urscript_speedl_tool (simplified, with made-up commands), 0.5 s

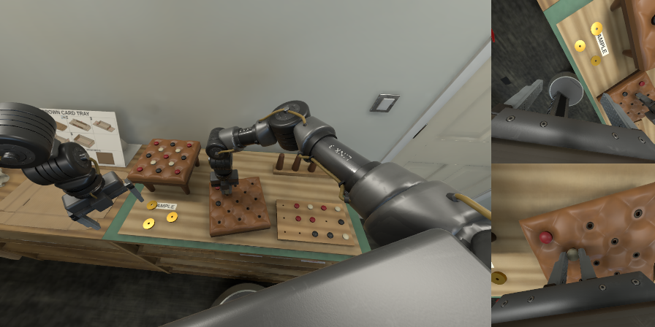R -86 656 413, 0 100 0, 99 0 13, 22. L -367 461 223, 0 100 0, 71 0 70, 110. Base. Head -16 49. Camera 745, 0 75 66, 100 0 0

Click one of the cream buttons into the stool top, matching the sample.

right: speedl(in_tool([0.001, -0.001, 0.023, 0.00, 0.00, 0.00]), a=5)
right: rq_move(255)
left: speedl(in_tool([0.000, 0.000, 0.000, 0.00, 0.00, 0.00]), a=5)
left: rq_move(0)
set_base([0.000, 0.000, 0.000])
set_head([0.00, 0.00])
